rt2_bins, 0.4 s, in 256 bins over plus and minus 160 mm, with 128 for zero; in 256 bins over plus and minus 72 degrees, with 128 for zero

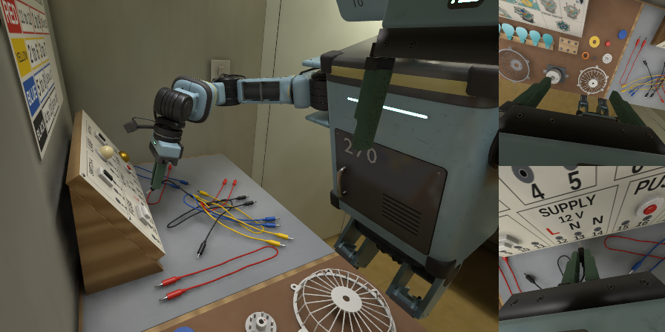R 519 -323 104, 27 -1 -96, 1 -100 1, 10. L 398 220 370, 0 0 -100, 0 -100 0, 110. Base. Camera 621 319 441, -47 -79 -41, -87 48 7

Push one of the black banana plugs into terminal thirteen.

0 139 129 122 129 125 126 255 128 128 128 128 128 128 0 128 128 128
